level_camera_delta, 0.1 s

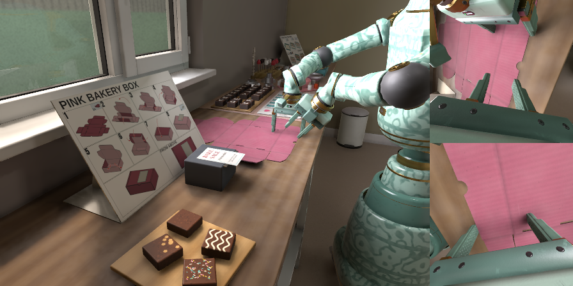R 283 411 1075, -2 100 1, -91 -3 41, 98. L 276 359 953, -45 80 39, 74 58 -33, 45. Base. Camera 425, 0 39 92, 100 0 0

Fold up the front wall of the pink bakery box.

R499509501500501499497 L498501500500500500500 B500500500
